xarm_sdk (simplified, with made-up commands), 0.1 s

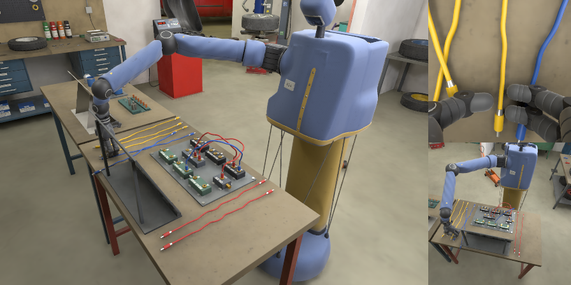R 909 -548 3, 1 1 -100, -3 100 1, 15, tips 0 -20 159, 15 19 160, -15 18 160. Base. Camera 1271 783 830, -53 -68 -51, -79 61 1
arm.set_servo_cartesian([909.0, -547.8, 2.6, 179.6, 0.5, -178.5])
arm.set_gripper_position(86)
arm.move_thumb(0.0, -19.6, 158.9)
arm.move_index(15.2, 18.6, 160.4)
arm.move_middle(-15.2, 18.1, 160.1)
base.move(0.0, 0.0, 0.0)

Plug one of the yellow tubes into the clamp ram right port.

arm.set_servo_cartesian([908.4, -547.9, 1.6, 179.8, 0.3, -178.5])
arm.set_gripper_position(84)
arm.move_thumb(0.0, -19.6, 157.9)
arm.move_index(15.2, 17.6, 160.4)
arm.move_middle(-15.2, 18.2, 160.4)
